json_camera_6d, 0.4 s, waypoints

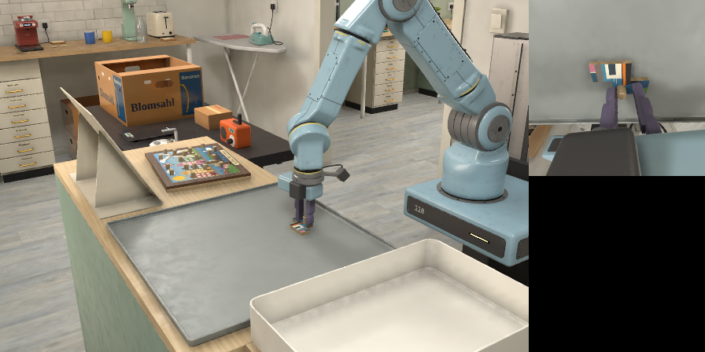R 97 93 1227, 2 93 37, -66 -26 70, 21. Base. Camera 1417, -2 -93 -36
{"arm": {"position": [0.097, 0.093, 1.227], "rotation": [-0.751, 0.259, -0.608, -0.660, -0.260, 0.705], "gripper": 0.021}, "base": [0.000, 0.000, 0.000]}

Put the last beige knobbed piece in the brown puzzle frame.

{"arm": {"position": [0.097, 0.093, 1.227], "rotation": [-0.756, 0.257, -0.603, -0.655, -0.262, 0.709], "gripper": 0.000}, "base": [0.000, -0.001, 0.000]}
